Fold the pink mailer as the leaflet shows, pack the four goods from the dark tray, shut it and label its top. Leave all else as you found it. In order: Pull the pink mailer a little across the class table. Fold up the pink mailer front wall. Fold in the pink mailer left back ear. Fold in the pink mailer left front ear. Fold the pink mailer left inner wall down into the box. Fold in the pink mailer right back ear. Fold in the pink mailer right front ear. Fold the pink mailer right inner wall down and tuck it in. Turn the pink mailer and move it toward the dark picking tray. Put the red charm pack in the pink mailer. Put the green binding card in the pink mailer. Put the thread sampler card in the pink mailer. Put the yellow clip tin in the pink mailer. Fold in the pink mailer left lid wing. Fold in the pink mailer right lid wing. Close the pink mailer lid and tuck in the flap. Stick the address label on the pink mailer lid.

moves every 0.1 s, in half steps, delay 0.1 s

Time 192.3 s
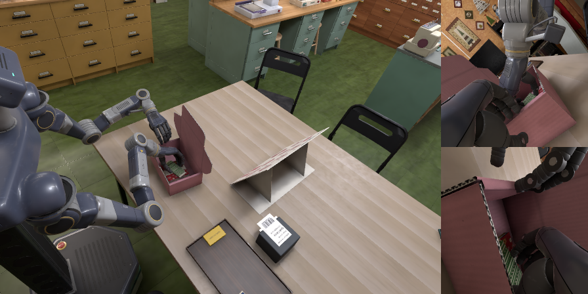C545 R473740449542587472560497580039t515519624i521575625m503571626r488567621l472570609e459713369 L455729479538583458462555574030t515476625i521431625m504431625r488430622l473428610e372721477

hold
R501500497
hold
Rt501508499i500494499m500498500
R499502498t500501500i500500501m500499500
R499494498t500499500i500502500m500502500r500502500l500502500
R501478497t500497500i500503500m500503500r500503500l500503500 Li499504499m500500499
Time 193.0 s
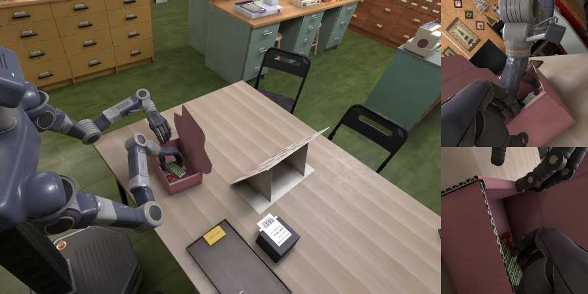C545 R473740449542586472560497580040t515518624i521576626m503572626r488567621l472570609e459713369 L455729479538583458462555574030t515476625i521430626m504430626r488430622l473428610e372721477

R498462496t500496500i500503499m500505500r500505500l500505500 Lm499500499
R493452495t500493500i500506500m500509500r500511500l500512500e513478513
R494440487t500495500i500504500r500512500l501510500
R499428476i500502500
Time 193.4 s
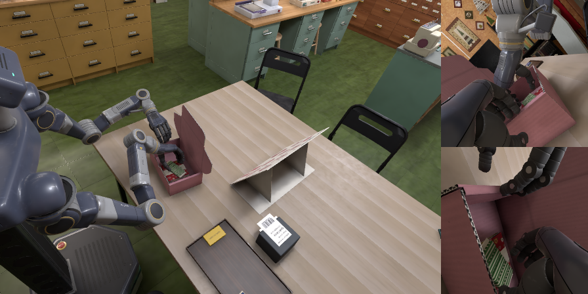C545 R473733449542587472560497580049t515514624i521580625m503577626r488573622l472576609e461711371 L454729479538583458462555574030t515476625i520431625m504431625r488430622l473428610e372721476

R511438450501502502500t500501500i500499500m501501500l500503500 Li501504500
R529466419503502505500t500501500r500501500
R540488402504502507500e512524411 Li501504500
R541494399506504508500e503526404
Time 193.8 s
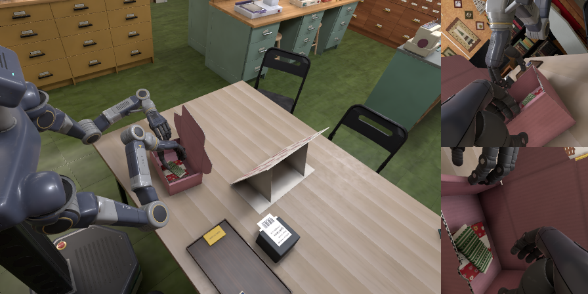C545 R475721438540588473560497580054t515512624i521581626m504582626r488582621l473584609e464710365 L454729479538583458462555574030t515476625i521430626m503431625r488430622l473428610e372721476

R545494402506504508500e493526405
R550496408504502509500e484524410
R559498412504502507500e478520417
R569502419505504506500e478516424
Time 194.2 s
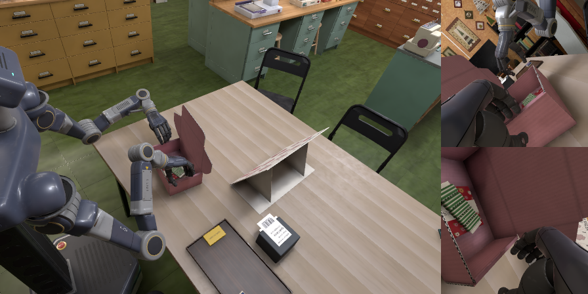C545 R486720416534591477562497579054t515512624i521581626m504582626r488582621l473584609e463716343 L455729479538583458462555574030t515476625i521431626m503431625r488430622l473428610e372721476

R564502427505504506500 Li500503499
R548500440503502505500
R533500450502502504500
R529500452502502504500
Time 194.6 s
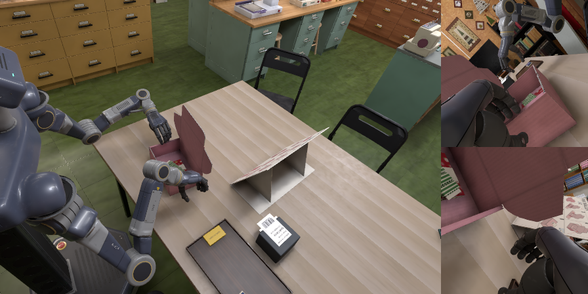C545 R499721401529594480563497577054t515512624i521581626m504582626r488582621l473584609e458719329 L455729479538583458462555574030t515476625i521431625m503431625r488430622l473428610e372721477

R527500451504502503500
R523500448504502503500
R521500447502502504500
R518500446503502505500
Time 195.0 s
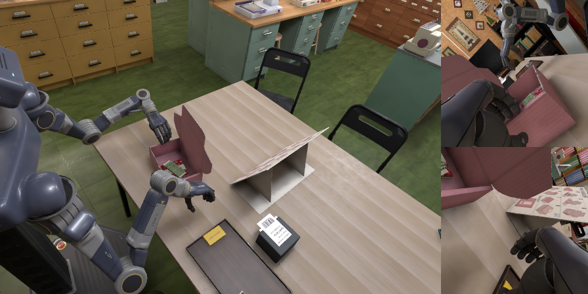C545 R505721390526595481565497576054t515512624i521581626m504582626r488582621l473584609e453721323 L455729479538583458462555574030t515476625i521431625m503431625r488430622l473428610e372721477

R524502436504502504500e477502467
R533502419505502506500
R543502407505502506500
R551502405506502508500 Li500503500
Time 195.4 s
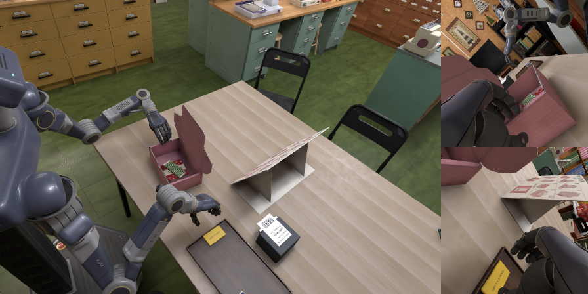C545 R511721375522596484566498575054t515512624i521581626m504582626r488582621l473584609e448721316 L455729479538583458462555574030t515476625i521431625m503431625r488430622l473428610e372721477

R556502407506502508500
R557502409505502506500
R557502409505504506500e512472470
R557502409505504506500e518468469
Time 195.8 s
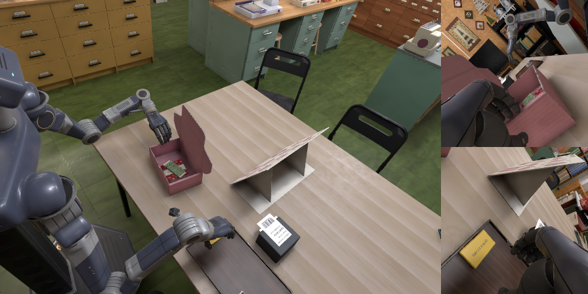C545 R523722354516598488567498574054t515512624i521581626m504582626r488582621l473584609e446719310 L455729479538583458462555574030t515476625i521431625m503431625r488430622l473428610e372721477

R557502409505504506500e522466473
R558502410506502508500
R558500410505502506500
R555502410505504506500
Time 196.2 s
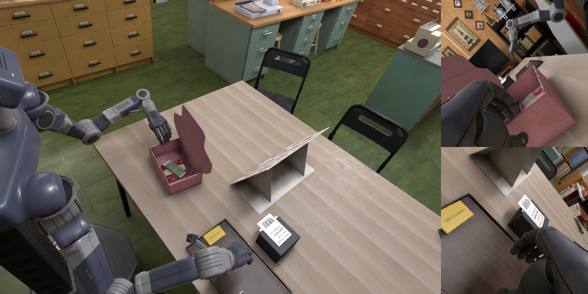C545 R536723334509599493569499573054t515512624i521581626m504582626r488582621l473584609e451711303 L455729479538583458462555574030t515476625i521431625m503431625r488430622l473428610e372721477

R549504419504504507500
R538504438502502504500
R531504451503502501500
R529506452504502503500
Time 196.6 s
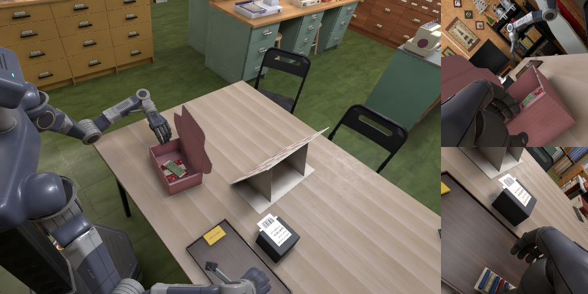C545 R547724317504600496570499571054t515512624i521581626m504582626r488582621l473584609e458702301 L455729479538583458462555574030t515476625i521431625m503431625r488430622l473428610e372721477

R524520459503502505500
R517544471503502505500
R510546484502502504500
R504522494501502502500
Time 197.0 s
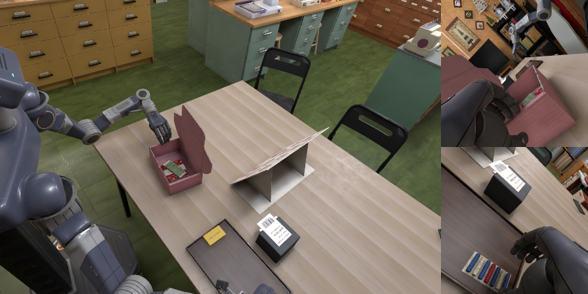C545 R552730308500600499571500570054t515512624i521581626m504582626r488582621l473584609e463696301 L455729479538583458462555574030t515476625i521431625m503431625r488430622l473428610e372721477

hold
hold
hold
hold
